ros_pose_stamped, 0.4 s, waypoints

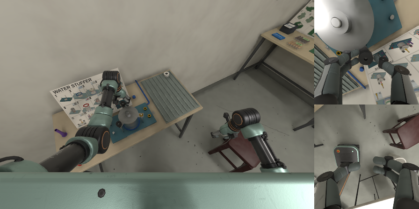R 351 -347 970, 1 1 -100, 7 -100 0, 26, tips 0 -22 130, 12 21 131, -12 21 131. L 580 227 955, 0 0 -100, 12 99 0, 33, tips 0 25 145, 12 -25 147, -12 -26 147. Base. Head 0 57. Camera 123 -1 1654, 54 0 -84, 0 -100 0
right_pose: {position: {x: 0.3509, y: -0.3472, z: 0.9697}, orientation: {x: -0.999, y: -0.036, z: -0.004, w: 0.003}}
right_gripper: {position: 0.0260}
right_thumb: {thumb_x: 0.0000, thumb_y: -0.0221, thumb_z: 0.1296}
right_index: {index_x: 0.0115, index_y: 0.0210, index_z: 0.1309}
right_middle: {middle_x: -0.0115, middle_y: 0.0210, middle_z: 0.1310}
left_pose: {position: {x: 0.5795, y: 0.2272, z: 0.9546}, orientation: {x: -0.061, y: -0.998, z: -0.001, w: 0.000}}
left_gripper: {position: 0.0335}
left_thumb: {thumb_x: 0.0000, thumb_y: 0.0254, thumb_z: 0.1455}
left_index: {index_x: 0.0115, index_y: -0.0247, index_z: 0.1465}
left_middle: {middle_x: -0.0115, middle_y: -0.0255, middle_z: 0.1468}
base: {forward: 0.0000, left: 0.0000, turn_left: 0.000}
head: {pan: 0.001, tilt: 1.001}

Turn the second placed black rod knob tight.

right_pose: {position: {x: 0.3508, y: -0.3473, z: 0.9697}, orientation: {x: -0.999, y: -0.036, z: -0.004, w: 0.002}}
right_gripper: {position: 0.0261}
right_thumb: {thumb_x: 0.0000, thumb_y: -0.0227, thumb_z: 0.1303}
right_index: {index_x: 0.0115, index_y: 0.0211, index_z: 0.1308}
right_middle: {middle_x: -0.0115, middle_y: 0.0212, middle_z: 0.1311}
left_pose: {position: {x: 0.5778, y: 0.2272, z: 0.9546}, orientation: {x: 0.378, y: -0.926, z: -0.001, w: -0.001}}
left_gripper: {position: 0.0347}
left_thumb: {thumb_x: 0.0000, thumb_y: 0.0260, thumb_z: 0.1454}
left_index: {index_x: 0.0115, index_y: -0.0256, index_z: 0.1465}
left_middle: {middle_x: -0.0115, middle_y: -0.0260, middle_z: 0.1468}
base: {forward: -0.0001, left: -0.0002, turn_left: 0.000}
